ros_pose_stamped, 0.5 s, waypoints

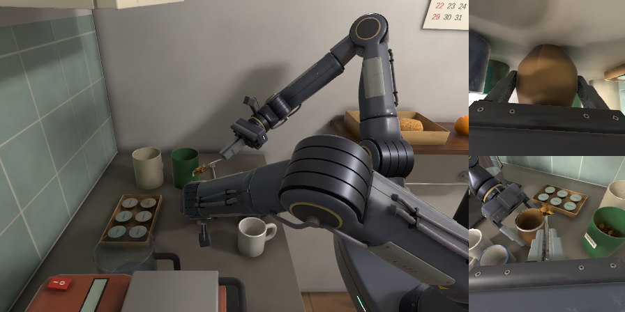R 465 -313 159, 72 50 -48, 57 -82 0, 7. L 521 -215 50, 0 -76 -65, 100 0 0, 90. Camera 479 435 563, -5 -88 -48, -100 3 3
right_pose: {position: {x: 0.4650, y: -0.3126, z: 0.1589}, orientation: {x: -0.822, y: -0.255, z: -0.485, w: 0.151}}
right_gripper: {position: 0.0070}
left_pose: {position: {x: 0.5205, y: -0.2151, z: 0.0502}, orientation: {x: 0.643, y: 0.640, z: -0.298, w: 0.297}}
left_gripper: {position: 0.0904}

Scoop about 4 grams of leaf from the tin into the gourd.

right_pose: {position: {x: 0.4515, y: -0.2714, z: 0.1495}, orientation: {x: -0.832, y: -0.325, z: -0.440, w: 0.092}}
right_gripper: {position: 0.0005}
left_pose: {position: {x: 0.5203, y: -0.2152, z: 0.0503}, orientation: {x: 0.643, y: 0.640, z: -0.298, w: 0.297}}
left_gripper: {position: 0.0826}
